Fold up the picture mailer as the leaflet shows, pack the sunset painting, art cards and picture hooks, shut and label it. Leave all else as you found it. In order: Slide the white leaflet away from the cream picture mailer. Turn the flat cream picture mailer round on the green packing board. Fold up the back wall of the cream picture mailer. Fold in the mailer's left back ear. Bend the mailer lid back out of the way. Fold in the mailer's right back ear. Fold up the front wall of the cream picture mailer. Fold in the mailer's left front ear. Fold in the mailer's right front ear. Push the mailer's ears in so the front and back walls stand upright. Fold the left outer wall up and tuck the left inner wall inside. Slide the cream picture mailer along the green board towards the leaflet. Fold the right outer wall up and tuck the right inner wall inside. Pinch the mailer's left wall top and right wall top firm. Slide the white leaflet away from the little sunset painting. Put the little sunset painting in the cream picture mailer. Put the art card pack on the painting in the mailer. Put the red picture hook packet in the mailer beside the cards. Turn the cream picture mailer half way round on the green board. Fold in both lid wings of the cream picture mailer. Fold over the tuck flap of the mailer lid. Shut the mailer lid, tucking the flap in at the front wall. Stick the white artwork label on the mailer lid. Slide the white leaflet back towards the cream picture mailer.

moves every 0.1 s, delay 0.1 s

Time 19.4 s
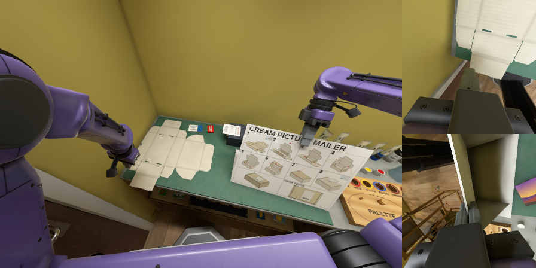C550 R596604322484587453527550582007e615537267 L419636317476597505595524480000e451515268 E495550

R526499496500502500500
R517500497
R508503499499501500500
R503506499
R500506500
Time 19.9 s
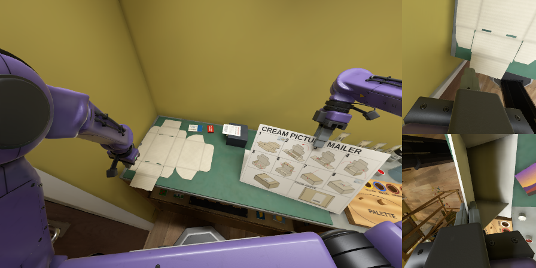C550 R606605320483587453530550582007e617539264 L419636317476597505595524480000e450515268 E495550

R499505499500500500533
hold
hold
hold
R500497502
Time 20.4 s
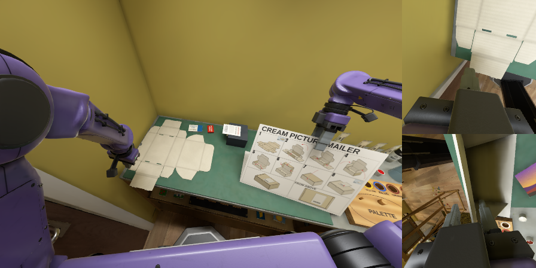C550 R606606320482587453530550581040e618540264 L419636317476597505595524480000e451515268 E495550

R503481510
R507466518
R506467517
R502481510
hold
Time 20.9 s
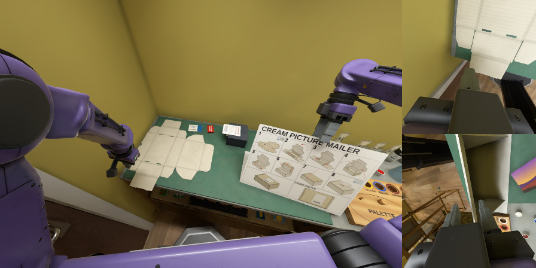C550 R608598325482587453530550581040e613535268 L419636317476597505595524480000e451515268 E495550

hold
hold
hold
hold
R500492508
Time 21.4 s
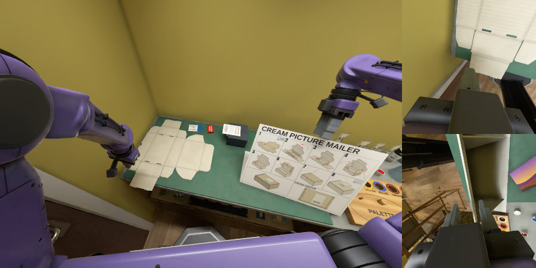C550 R608597325482587453530550581040e612535269 L419636317476597505595524480000e450515268 E495550

R499485516501500499500e490497512
R488482525505499498500
R472485530508498497495
R455489532512497496500
R444493531514496496494
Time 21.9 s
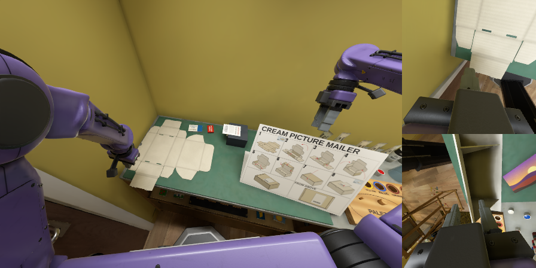C550 R605592332484589457530546584036e608533273 L419636317476597505595524480000e450515268 E495550

R438496530516496496500
R436497530516496496495
R436497531516496496500e480491511
R436498532516495496494
R436497532516495496500
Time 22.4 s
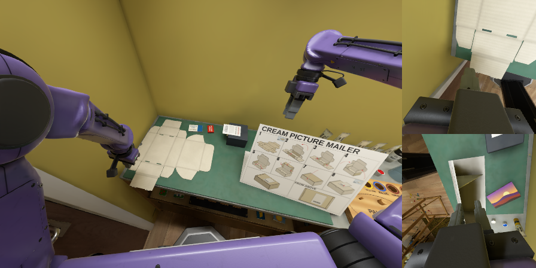C550 R579589346493597476527525593025e600528277 L419636317476597505595524480000e451515268 E495550

R436499531516496496494
R437504528514497497500
R438512525511497498497
R441523522507498499500
R443532519e465511527
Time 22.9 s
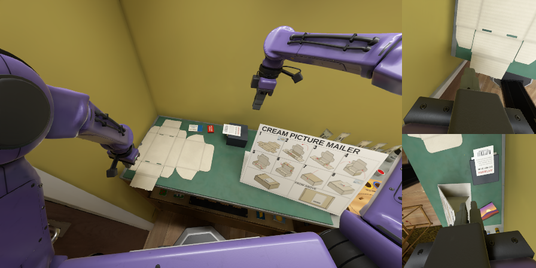C550 R552590359500600497522503597009e586525285 L419636317476597505595524480000e451515268 E495550

R444538517e464516528
R446542515501500500497e464520528
R451546514
R457552512501500500497 L498502500
R463557510 L491514502
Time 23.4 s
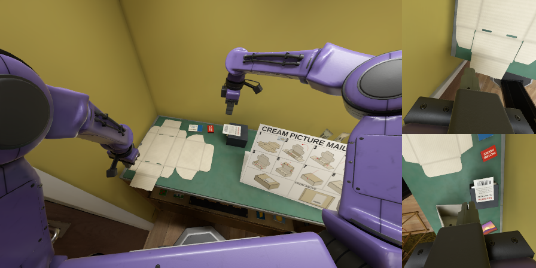C550 R528606366501600499521501598002e570531296 L419636317476597505595524480000e451515268 E495550

R467561509 L483528505
R470563509 L476544507
R472565509 L474552508500501500500
R479566507 L480550505
R486567504 L490541502
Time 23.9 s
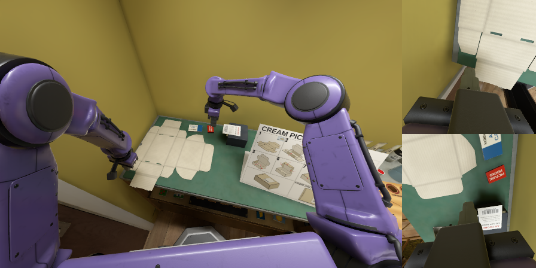C550 R513632370501600499521500598000e556546306 L412649319477597505595524480000e445523279 E495550

R494564501 L498524499
R500559500 L501510499
R502543500
R502526500e500519504 L500501500
R500514500 L500504500
